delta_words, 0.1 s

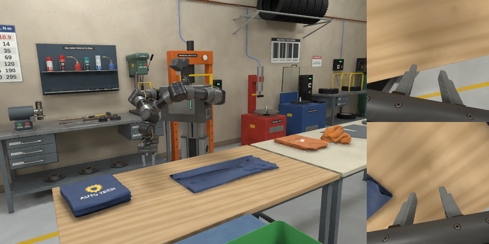R -221 517 1427, 0 100 0, -100 0 -2, 43. L -233 518 1621, 0 100 0, -100 0 -3, 42. Base. Camera 621, -1 19 98, 100 3 0

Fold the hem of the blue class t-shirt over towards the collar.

R near 1 tipaway 0 L right 1 down 1 near 1 tipaway 0 B523501568
